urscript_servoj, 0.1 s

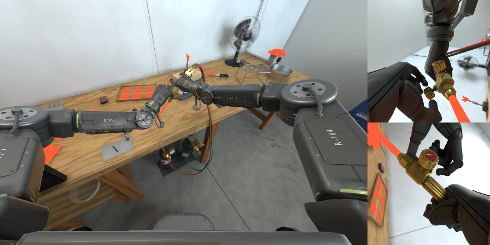R joints 95 22 -118 75 -74 -21 136, 701 29 1000, 80 32 -51, 5 82 58, 0, tips 19 54 91, 17 37 54, 4 35 54, -8 31 50, -18 30 47. L joints 86 42 -112 105 -49 -53 95, 634 78 1013, 95 -7 -29, -18 64 -75, 18, tips 14 -18 90, 14 -60 91, 5 -36 62, -8 -34 55, -18 -33 50. Torso joints 689. Base. Head 0 49. Camera 134 0 1357, 66 0 -75, 0 -100 0
servoj([1.6499, 0.3753, -2.0594, 1.3072, -1.2911, -0.3612, 2.3815]) # right
rq_move(255) # right
set_thumb([0.019, 0.054, 0.091]) # right
set_index([0.017, 0.037, 0.054]) # right
set_middle([0.004, 0.035, 0.054]) # right
set_ring([-0.008, 0.031, 0.050]) # right
set_little([-0.018, 0.030, 0.047]) # right
servoj([1.4958, 0.7268, -1.9524, 1.8396, -0.8527, -0.9198, 1.6529]) # left
rq_move(199) # left
set_thumb([0.014, -0.018, 0.090]) # left
set_index([0.014, -0.060, 0.091]) # left
set_middle([0.005, -0.036, 0.062]) # left
set_ring([-0.008, -0.034, 0.055]) # left
set_little([-0.018, -0.033, 0.050]) # left
set_torso([0.689])
set_base([0.000, 0.000, 0.0000])
set_head([0.0013, 0.8485])

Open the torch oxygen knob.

servoj([1.6549, 0.3766, -2.0601, 1.3108, -1.2904, -0.3529, 2.3851]) # right
set_thumb([0.020, 0.064, 0.083]) # right
set_index([0.017, 0.038, 0.052]) # right
set_middle([0.004, 0.036, 0.053]) # right
set_ring([-0.009, 0.035, 0.048]) # right
set_little([-0.017, 0.032, 0.044]) # right
servoj([1.4335, 0.7160, -1.9620, 1.7636, -1.1346, -0.9803, 1.7916]) # left
rq_move(200) # left
set_thumb([0.014, -0.017, 0.090]) # left
set_index([0.014, -0.061, 0.091]) # left
set_ring([-0.008, -0.034, 0.056]) # left
set_little([-0.017, -0.033, 0.050]) # left
